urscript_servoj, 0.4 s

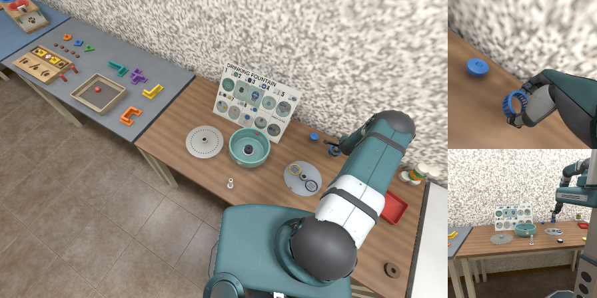R joints 32 83 76 -16 0, 595 -311 54, 0 0 -100, 85 -53 0, 50, tips 15 10 124, 21 76 125, 4 74 125. Torso joints 910. Base. Camera 4 182 1022, 46 7 -88, 15 -99 0
servoj([0.5507, 1.4423, 1.3300, -0.2796, 0.0037])
rq_move(123)
set_thumb([0.015, 0.010, 0.124])
set_index([0.021, 0.076, 0.125])
set_middle([0.004, 0.074, 0.125])
set_torso([0.910])
set_base([0.000, 0.000, 0.0000])

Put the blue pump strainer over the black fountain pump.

servoj([0.4383, 1.2519, 1.6336, -0.3973, -0.0017])
rq_move(163)
set_thumb([0.016, 0.028, 0.122])
set_index([0.021, 0.063, 0.123])
set_middle([0.004, 0.066, 0.123])
set_base([0.000, 0.000, 0.0001])
